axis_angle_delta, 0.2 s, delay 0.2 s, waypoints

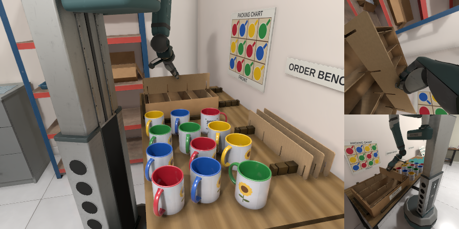R 146 418 190, 43 24 -87, -33 94 10, 0, tips 15 41 124, 20 52 125, 5 53 124. Base. Camera 323 -614 442, -18 90 -41, 98 18 -5

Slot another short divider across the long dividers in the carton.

position: 0.0 0.0 -3.9; rotation: -0.98 0.09 -0.19 1.1; thumb: 0.6 3.3 -1.7; index: -0.1 -2.3 -1.2; middle: 0.0 -1.2 -0.7
base: 0.1 0.0 0.0
